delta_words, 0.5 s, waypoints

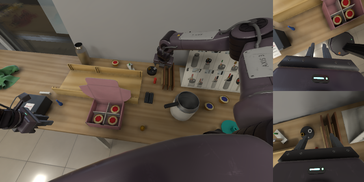R 171 589 606, 12 88 45, 96 1 -29, 78. L -409 533 197, 22 93 30, 80 1 -59, 27. Base. Head -18 56. Camera 1569, 0 83 56, 100 0 0

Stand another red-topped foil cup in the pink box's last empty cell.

R left 8 down 2 away 4 tipaway 0 L left 7 down 4 away 4 tipaway 0 B578572585
